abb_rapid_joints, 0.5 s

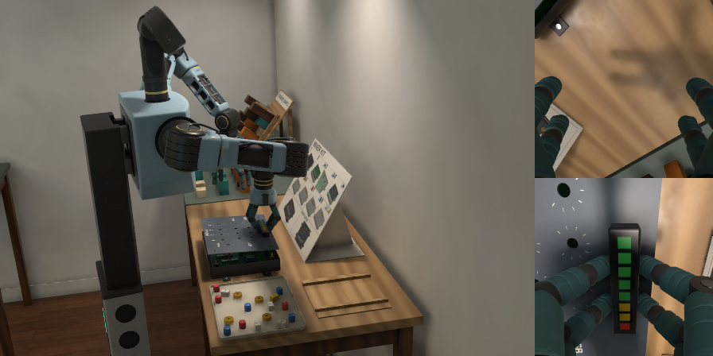R joints 77 3 -106 91 -100 74 -81, 350 68 89, -6 1 -100, 99 -15 -6, 15, tips 19 -15 130, 19 16 131, -19 16 131, -19 -15 131. L joints -26 127 -7 133 94 -42 -2, 327 328 156, 0 0 -100, -65 76 0, 99, tips 19 58 131, 19 -58 131, -19 -58 131, -19 57 131. Torso joints 831. Base. Camera -194 -1650 902, 29 89 -34, 94 -33 -4
T_ROB_R: MoveAbsJ [77.1,3.5,-105.8,90.6,-100.3,73.5,-81.2], vmax, fine, tool0;
T_ROB_R: g_MoveTo 14.7;
T_ROB_R: Set_thumb [18.9,-14.7,130.0];
T_ROB_R: Set_index [18.6,16.2,130.6];
T_ROB_R: Set_middle [-18.6,16.1,130.5];
T_ROB_R: Set_ring [-18.6,-14.8,130.6];
T_ROB_L: MoveAbsJ [-25.6,126.6,-6.8,132.6,94.2,-42.1,-2.3], vmax, fine, tool0;
T_ROB_L: g_MoveTo 99.0;
T_ROB_L: Set_thumb [18.6,57.6,131.1];
T_ROB_L: Set_index [18.6,-57.6,131.4];
T_ROB_L: Set_middle [-18.6,-57.6,131.4];
T_ROB_L: Set_ring [-18.6,57.5,131.5];
Set_torso [830.9];
Set_base [0.0,0.0,0.0];

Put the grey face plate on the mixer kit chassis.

T_ROB_R: MoveAbsJ [76.9,3.0,-107.2,91.0,-102.9,72.5,-79.7], vmax, fine, tool0;
T_ROB_R: g_MoveTo 0.0;
T_ROB_R: Set_thumb [19.1,14.3,112.9];
T_ROB_R: Set_index [18.6,-28.3,96.8];
T_ROB_R: Set_middle [-18.6,-28.7,95.5];
T_ROB_R: Set_ring [-18.6,28.3,96.6];
T_ROB_L: g_MoveTo 98.7;
T_ROB_L: Set_thumb [18.6,57.4,131.1];
T_ROB_L: Set_index [18.6,-57.3,131.5];
T_ROB_L: Set_middle [-18.6,-57.3,131.4];
T_ROB_L: Set_ring [-18.6,58.1,131.4];
Set_base [0.0,0.1,0.0];
